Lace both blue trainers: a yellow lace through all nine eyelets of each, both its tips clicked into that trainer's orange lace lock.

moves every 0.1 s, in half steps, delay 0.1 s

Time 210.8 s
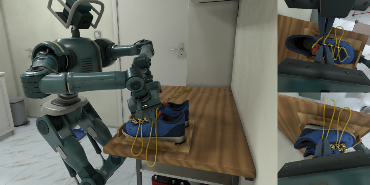C516 R511576435529585543405531503004e420530409 L512576450516592464408527527008e510515543

R493494486508514501500 L494480504504500500504
R493490486 L494476504504500500500
R493486486502506502500 L496476504504498500500
R493486490496508504500 L506482506499500508500
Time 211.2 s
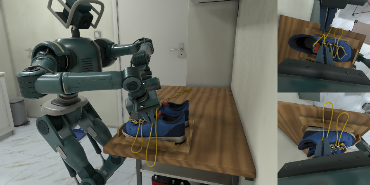C516 R509574432531584544405530510004e418529409 L511572450517593466408527527007e510513543

R492492497491514509500 L521488507493502519500
R490492499489520511500 L529492508488502527500
R488492499489522511500 L531492508488502531500
R488492497489520509500e492478497 L527490508488502529500
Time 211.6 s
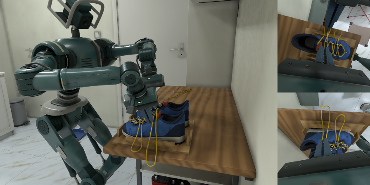C516 R508572431530588537405526518004e417527408 L514569452506593463405517527007e513515547

R488494499489518509500 L525494506490502525500
R492494499492512507500 L516504499493502517500
R496498500496506504500 L505514490497500508500
L497522484498500502500
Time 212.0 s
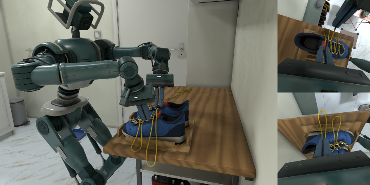C516 R505570430529592526406521528004e416523408 L519568452488589456404501528007e515521550

R500500500 L497524488
L498520494
L500514498
hold
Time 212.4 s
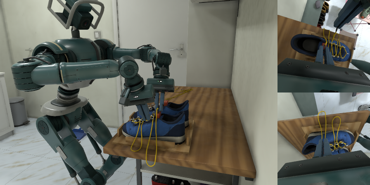C516 R505570430528592526406521529004e416523408 L519572450488589456404501528006e514523549

L500512500
hold
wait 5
R488492477498508502500
R474484450494516502500
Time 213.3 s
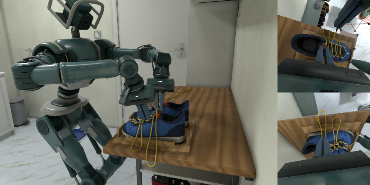C516 R505570430528592526407521529004e415523408 L519572450488589455404501528007e514523549

R463478428492522503500
R458476421490524505500
R458474417490520505500
R458476415490514505500
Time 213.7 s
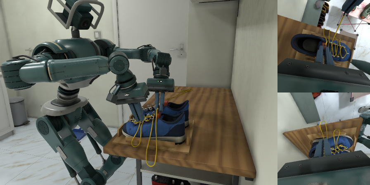C516 R498566418529594517411520541004e408522407 L519572451488589455404501528007e514523549

R460476413492508505500
R460476415492504505500
R460478415492502505500
R460480415492502505500
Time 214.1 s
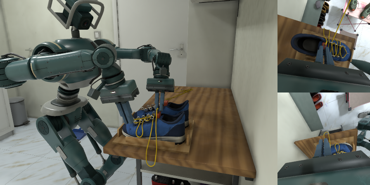C516 R488560398527596509413520545004e400520406 L519572451488589456404501528007e514523549

R462480416494502504500
R464480422494502504500e494484500
R472484440494500504500e496488500
R481490459
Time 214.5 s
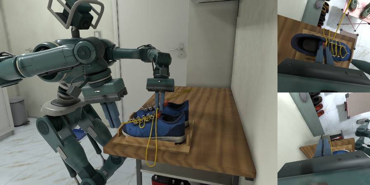C516 R480556383525597505413520546004e399519406 L519572451488589456404501528007e514523549

R490498479498500502500
hold
hold
hold
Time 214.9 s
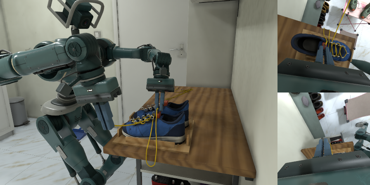C516 R477555378524597503413520545004e399518406 L519572451488589456404501528007e514523549

hold
R502502498
R504504498
hold
hold
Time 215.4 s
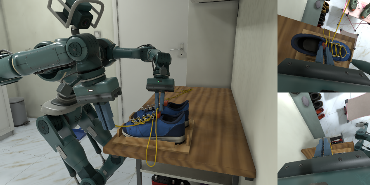C516 R478555378524597503413520545004e399518406 L519572451488589456404501528007e514523549

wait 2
R500500496
R497500492
R495498488
R495498488498502500500
R495498488
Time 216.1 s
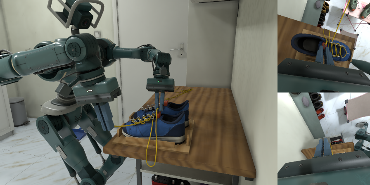C516 R477554377524597503413520545004e399518406 L519572451488589456404501528007e514523549

R497498488
R497498488
R497498488
R495498488
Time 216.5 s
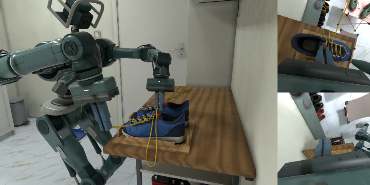C516 R476554374524597502413520546004e399518406 L519572451488589456404501528007e514523549

R495498488498500502500
R502502500500500500500 L500502498
R504504504500500500500
hold
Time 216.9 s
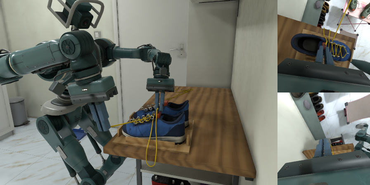C516 R476553373524597502413520546004e399518406 L519572451488589456404501528007e514523549

L500502500
hold
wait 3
R516502525508496495500
R534502552515490491500
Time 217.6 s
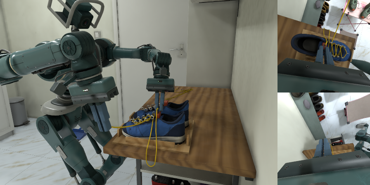C516 R476554374524597502413520546004e399518406 L519572451488589456404501528007e514523549

R552502577523486488500
R563502592527484484500 L500498500
R567504596529484482500 L502482504
R565504594531482482500 L503462508498500500512
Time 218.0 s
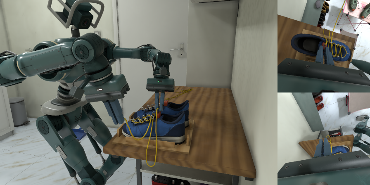C516 R488554391532592521411522540004e403520406 L519571451488589456404501528007e515522549

R560504588531482484500 L500460504494500498500
R558508582531482484500 L498470494490500495500
R557512572531484482500 L497478482485500493500
R555514566531484482500 L496480476481500491500
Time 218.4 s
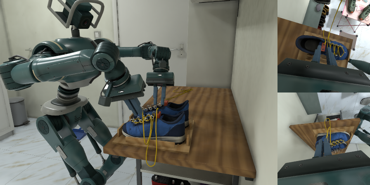C516 R501555408539581544409525533004e411524407 L519564451490587451404505528019e516519552

R548514561527484484500e535520508 L494482474481500491500
R542514557523486486500e533518508 L496482474481500491500
R532520556515492491500 L496482474479500489500
R526526558508496495500 L494484476479498489500
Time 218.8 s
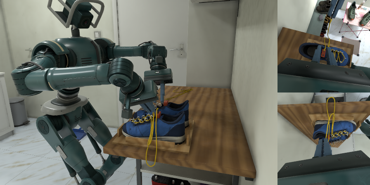C516 R510557419542568561409530529004e416527408 L518560446495581441405513527019e516519553

R518524551 L494488478483500493500
R511518539 L494496478488500495500
R505512520 L494508478
L495514480498500498500
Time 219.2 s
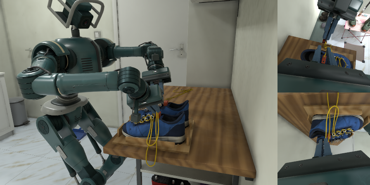C516 R514562430542565564409530529004e418530409 L517559440500573431406522524019e516520552

R500500500 L497512488
hold
hold
hold
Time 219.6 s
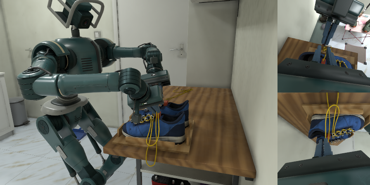C516 R515562430542565564409530529004e418530409 L516560438500572431406523524019e516521551

hold
hold
R498498500
hold
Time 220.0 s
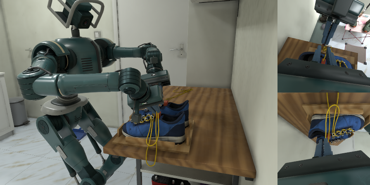C516 R514562430542565564409530529004e418530409 L516560438500572431406523524019e516521551

hold
hold
hold
hold
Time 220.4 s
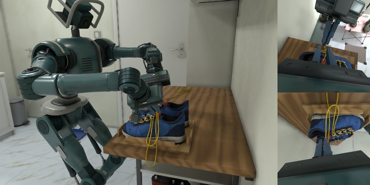C516 R514562430542565564409530529004e418530409 L516560438500572431406523524019e516521551

hold
hold
L497502492498500500500
L495506484494502502500
L495506482494502502500
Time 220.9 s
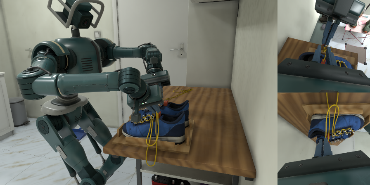C516 R514562430542565564409530529004e418530409 L516561437500572430406523524019e516521551

L497506486494502502500
hold
hold
hold
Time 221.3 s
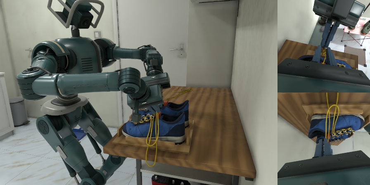C516 R514562430542565564409530529004e418530409 L515562435498569428406522525019e515524549

L500500500500500500482
hold
hold
hold
hold
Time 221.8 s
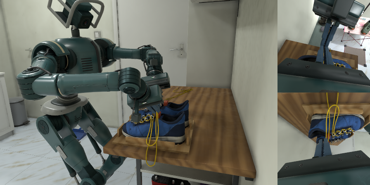C516 R514562430542565564409530529004e418530409 L515562435498570428406522525004e515524549

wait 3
R500500500500500500510
R500500500500500500506
hold
hold
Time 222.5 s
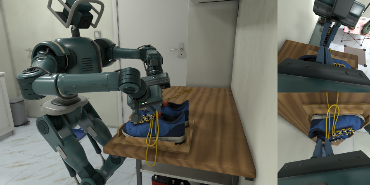C516 R514562430542565564409530529010e418530409 L515562435498569428406522524004e515524549

R497502488 L500498500
R494508468 L500496504500498502500
R491510461500500500520 L500494506501492508500
R490506469 L500496504501484518500
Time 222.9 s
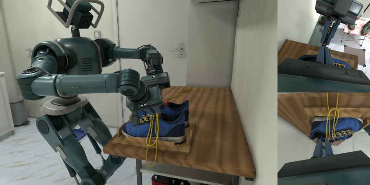C516 R513563425542565564409531529010e418531409 L516561436498570428405520522004e515523550

R490500477 L500498504502470534500
R488498479 L500500504503456548500
R486498477 L500502504504446558500
R484498475 L498502502506442562500
